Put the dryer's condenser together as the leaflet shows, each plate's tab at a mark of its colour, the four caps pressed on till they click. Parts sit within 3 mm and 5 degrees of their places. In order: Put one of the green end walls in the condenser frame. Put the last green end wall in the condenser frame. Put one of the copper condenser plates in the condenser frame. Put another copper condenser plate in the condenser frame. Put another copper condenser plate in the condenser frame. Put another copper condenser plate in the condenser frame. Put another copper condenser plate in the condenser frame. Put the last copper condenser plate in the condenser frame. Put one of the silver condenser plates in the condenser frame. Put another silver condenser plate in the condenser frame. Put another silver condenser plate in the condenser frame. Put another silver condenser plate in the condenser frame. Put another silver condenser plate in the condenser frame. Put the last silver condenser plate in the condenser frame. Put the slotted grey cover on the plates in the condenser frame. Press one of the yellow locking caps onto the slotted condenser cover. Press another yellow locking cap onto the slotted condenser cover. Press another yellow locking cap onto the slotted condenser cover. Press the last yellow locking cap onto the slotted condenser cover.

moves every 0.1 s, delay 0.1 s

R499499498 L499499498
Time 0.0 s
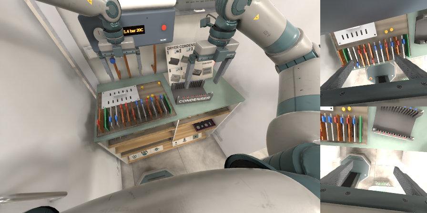C553 R546576339500600500598500520128e621546331 L459583361500600500598500520128e404485303

L504502485
L512506465
L520509447e503484488
L524510437e507480487
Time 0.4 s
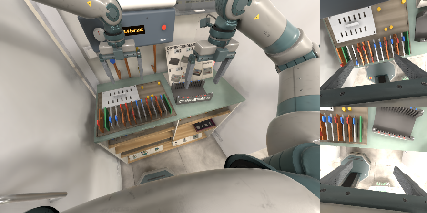C553 R546576339500600500598500520128e621546331 L462585353500600500598500520128e404482301

L525511434e511479487
L525512433e514480489
L524513433e517481490
L524512433e521482490
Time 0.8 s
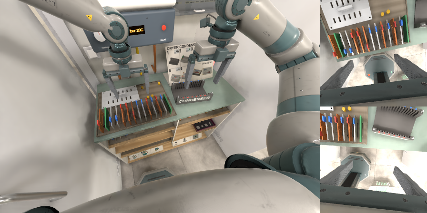C553 R546576339500600500598500520128e621546332 L470589332499600501598500520128e409474296

R499499499 L524512433e527482491
L524512433e532481491
L524512433e538481491
L525512433e544481490
